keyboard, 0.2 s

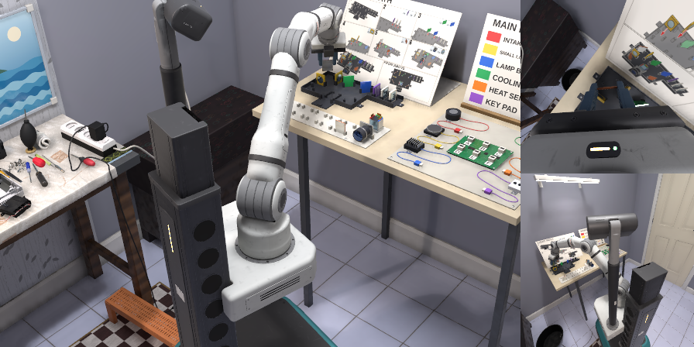R 155 1086 2190, 0 90 44, 100 0 -1, 35. Base. Camera 1968, -4 57 82, 100 7 0

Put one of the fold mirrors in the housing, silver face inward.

> d5 f14 w10 q2 x6
